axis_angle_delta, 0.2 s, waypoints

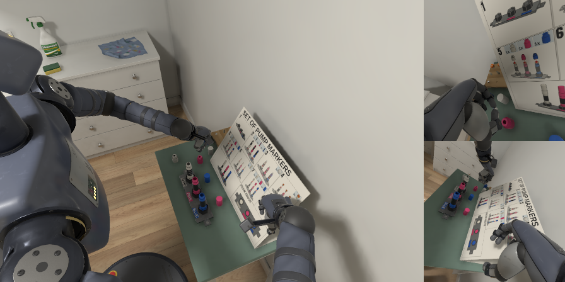R 519 -157 203, 0 0 -100, 34 94 0, 45, tips 15 16 124, 23 77 125, 6 77 125, -10 40 66, -22 40 60. L 498 275 91, 0 0 -100, -82 -58 -1, 0, tips 18 -35 106, 19 -54 108, 7 -45 65, -10 -42 58, -21 -41 52. Camera 243 -423 929, 26 63 -73, 91 -41 -3

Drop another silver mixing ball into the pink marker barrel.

right position: 0.0 0.0 0.0; thumb: 0.0 0.0 0.0; index: 0.0 0.0 0.0; middle: 0.0 0.0 0.0; ring: 0.0 0.0 0.0; little: 0.0 0.0 -0.1
left position: -3.4 -3.9 1.7; rotation: -0.04 0.03 1.00 2.0; gripper: 0.0; thumb: 0.1 -0.3 -0.2; index: 0.1 0.3 -0.3; middle: 0.0 0.1 0.0; ring: -0.1 0.0 0.0; little: 0.0 0.0 0.0
